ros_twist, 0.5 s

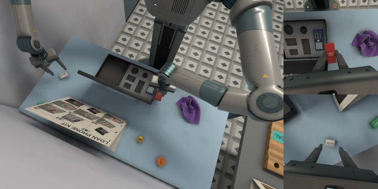R 521 -543 75, 0 1 -100, 79 -61 0, 72. L 412 107 103, 0 1 -100, -10 99 1, 39. Base. Camera 715 96 903, -30 -10 -95, -39 92 3

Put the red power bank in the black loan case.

right_twist: {linear: {x: 0.000, y: 0.000, z: 0.000}, angular: {x: 0.00, y: 0.00, z: 0.00}}
right_gripper: {position: 0.072}
left_twist: {linear: {x: -0.026, y: -0.204, z: -0.044}, angular: {x: -0.01, y: 0.00, z: -0.16}}
left_gripper: {position: 0.029}
cmd_vel: {linear: {x: 0.000, y: 0.000}, angular: {z: 0.000}}
